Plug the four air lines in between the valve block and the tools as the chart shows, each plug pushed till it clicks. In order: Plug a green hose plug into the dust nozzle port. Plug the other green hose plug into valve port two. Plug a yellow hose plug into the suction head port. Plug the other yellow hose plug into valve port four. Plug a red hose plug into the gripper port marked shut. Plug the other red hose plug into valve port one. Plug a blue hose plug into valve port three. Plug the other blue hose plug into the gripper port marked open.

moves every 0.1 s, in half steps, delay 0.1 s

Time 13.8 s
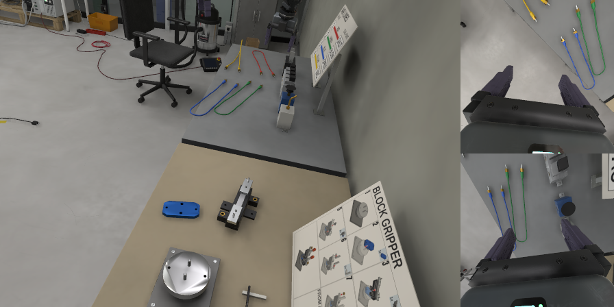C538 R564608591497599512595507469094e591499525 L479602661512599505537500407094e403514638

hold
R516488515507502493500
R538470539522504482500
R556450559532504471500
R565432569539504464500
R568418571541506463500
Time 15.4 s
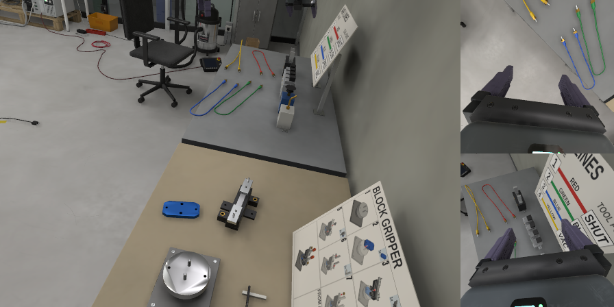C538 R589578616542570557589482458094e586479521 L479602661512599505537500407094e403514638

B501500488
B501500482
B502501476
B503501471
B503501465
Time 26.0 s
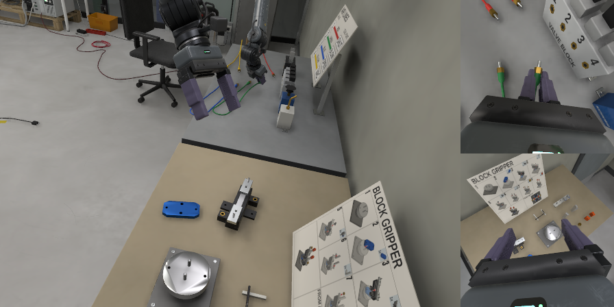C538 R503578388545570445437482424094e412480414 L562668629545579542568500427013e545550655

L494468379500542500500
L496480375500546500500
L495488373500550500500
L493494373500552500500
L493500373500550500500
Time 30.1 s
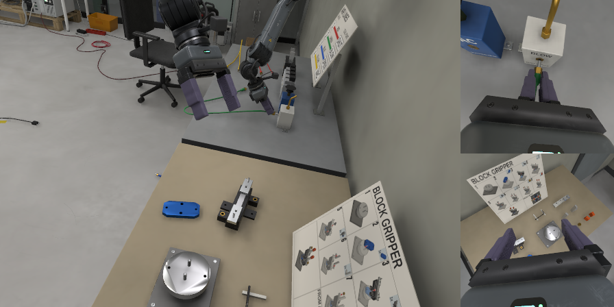C538 R503578388545570445437482424094e412480414 L566668552560579490483500401013e568552599

L509500497
hold
L504500499
hold
hold
L511500498498500498500
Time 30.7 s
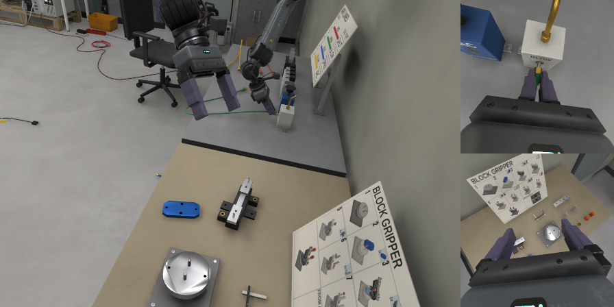C538 R503578388545570445437482424094e412480414 L568668552561579490483501401013e568552599

L517498497499498496500
L521498496499498496500
L527496497499498494500
L525494496
L531494496499498492500
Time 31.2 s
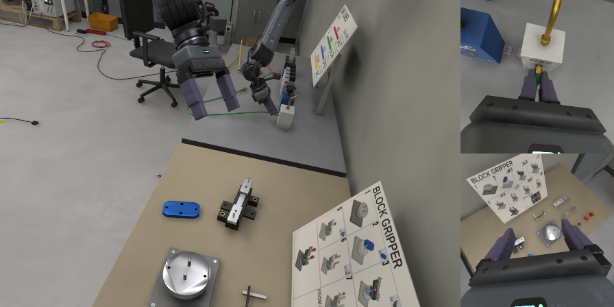C538 R503578388545571445437482424094e412480414 L569668552562578490484501401013e568552599

L538492495
L542492495497498491500
L548490494498498489500
L542490495
L529494497499498494500
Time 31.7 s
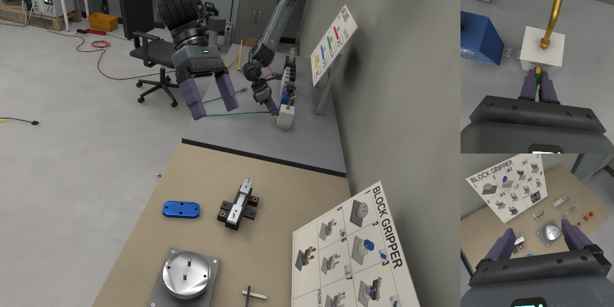C538 R502578388545571445437482424094e412480414 L571668552562578490484500401013e568551598

L514496499501500496500
L502500500500500498500
L494502501500500500500
L492502501
hold
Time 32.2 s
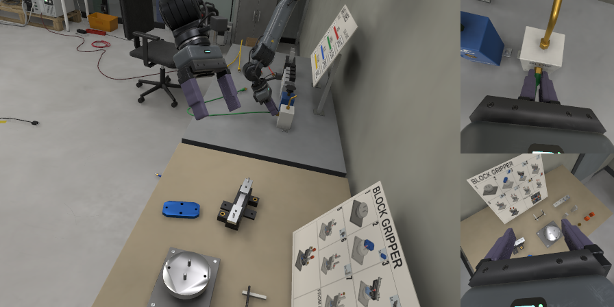C538 R503578388545570445437482424094e412480414 L571668552562578490484500401013e568552598

hold
L496502499500500500518
L500500500
hold
L498498500
L498496500
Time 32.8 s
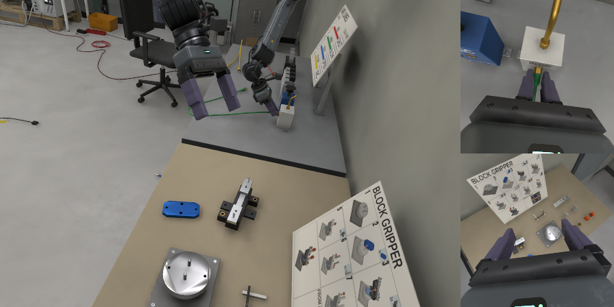C538 R503578388545570445437482424094e412480414 L571668552562578490484501401026e568552598

L498496502
L498498502
L496494501
L483478503
L469460513
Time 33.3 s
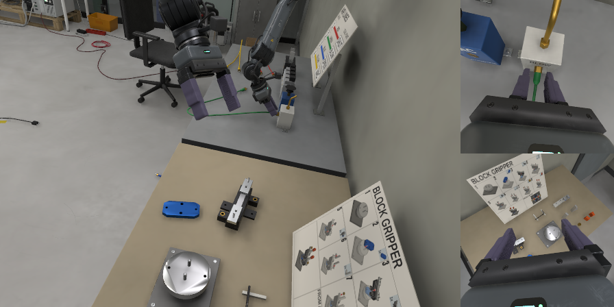C538 R503578388545570445437482424094e412480414 L570667552562578490484501401031e568551599

L453450534500494502500
L443448555500484502503
L439464578501470504500
L440484595501458506500
L445496604499450506500
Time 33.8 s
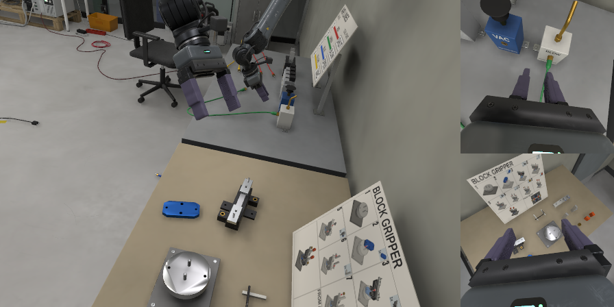C538 R503578388545570445437482424094e412480414 L557655563561579498496500400031e565552617

L451502603499448506503
L451504601499448506500
L450504599499448506500
L450504599497450506500
L451508603497452506500
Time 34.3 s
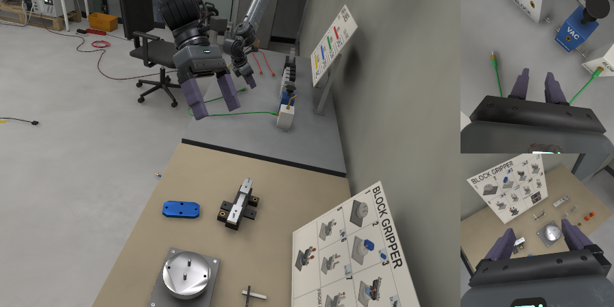C538 R503578388545570445437482424094e412479414 L542655591550583525543501410034e545559646

L460522598497458504500
L469536590497468504500
L490544563498484502500
L507546540
L509528516
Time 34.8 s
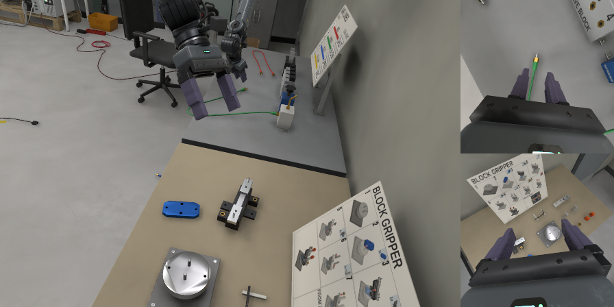C538 R503578388545571445437482424094e412480414 L533662616536585537571501429034e535555659

hold
hold
hold
L512522512500490500504
L524542527500484500500
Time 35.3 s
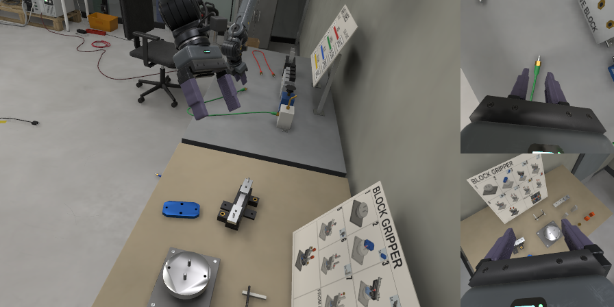C538 R503578388545570445437482424094e412480414 L534666618536585537571501429034e536555658

L518546526500486500500
L512542512498490500500
L506534503
L502524500
L500512500
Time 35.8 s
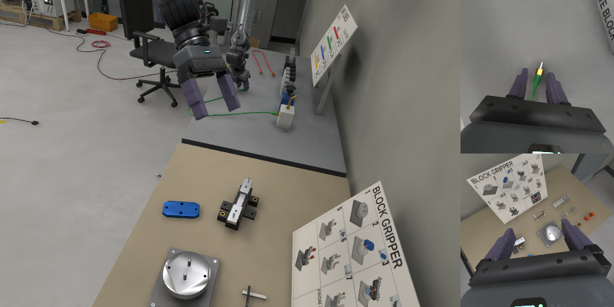C538 R503578388545570445437482424094e412480414 L538677623532586540578500437038e531560657

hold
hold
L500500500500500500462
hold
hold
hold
